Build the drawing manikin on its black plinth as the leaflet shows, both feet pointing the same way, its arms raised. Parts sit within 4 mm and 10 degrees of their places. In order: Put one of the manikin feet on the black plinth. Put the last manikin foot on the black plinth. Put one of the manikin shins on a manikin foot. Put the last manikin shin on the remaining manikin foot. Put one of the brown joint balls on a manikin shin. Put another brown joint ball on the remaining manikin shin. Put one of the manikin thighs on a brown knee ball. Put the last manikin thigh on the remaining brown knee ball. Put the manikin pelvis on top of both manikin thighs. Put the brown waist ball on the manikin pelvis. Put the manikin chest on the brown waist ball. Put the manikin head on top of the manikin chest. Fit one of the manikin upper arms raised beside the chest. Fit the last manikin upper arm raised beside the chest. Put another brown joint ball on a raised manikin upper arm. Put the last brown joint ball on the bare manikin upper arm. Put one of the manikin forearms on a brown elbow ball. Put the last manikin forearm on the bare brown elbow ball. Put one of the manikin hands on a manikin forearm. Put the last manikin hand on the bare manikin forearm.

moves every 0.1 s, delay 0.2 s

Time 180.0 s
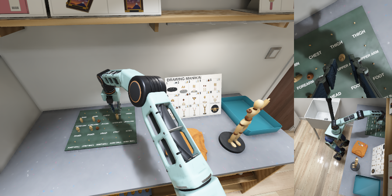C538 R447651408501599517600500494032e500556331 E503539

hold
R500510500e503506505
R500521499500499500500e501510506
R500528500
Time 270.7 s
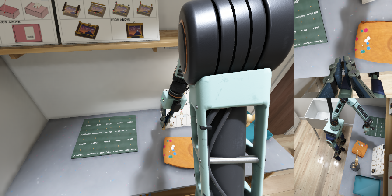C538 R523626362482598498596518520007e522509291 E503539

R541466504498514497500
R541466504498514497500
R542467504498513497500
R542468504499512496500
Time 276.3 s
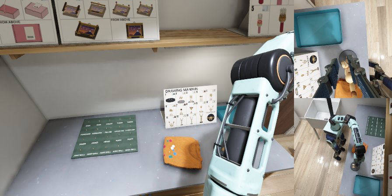C538 R649591370514599505532500405024e566534319 E503539

R511474453500500503540
R509476451499500503540e505487483
R509479453498500503540
R507485464499500502540
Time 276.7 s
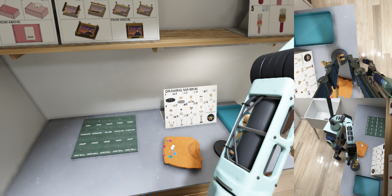C538 R655579352509599504532501405027e572529311 E503539

R504490476499500501540
R501495488499500500540
R501499497499500500529
hold
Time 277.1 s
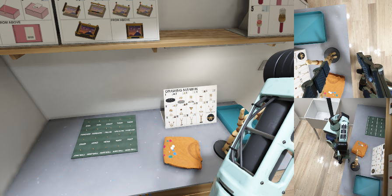C538 R657573338507600503532501405078e573526306 E503539

hold
hold
hold
R500500500
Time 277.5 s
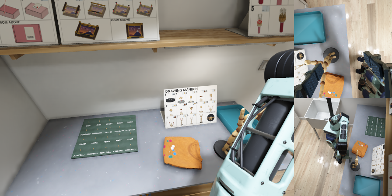C538 R658573338507600503532500405100e574526305 E503539

hold
hold
hold
hold
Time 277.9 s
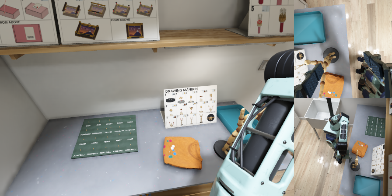C538 R658573337507600502532500405100e574526305 E503539

hold
hold
hold
hold
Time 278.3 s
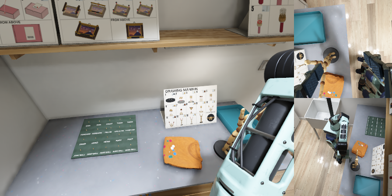C538 R658573337507600502532500405100e574526305 E503539

done
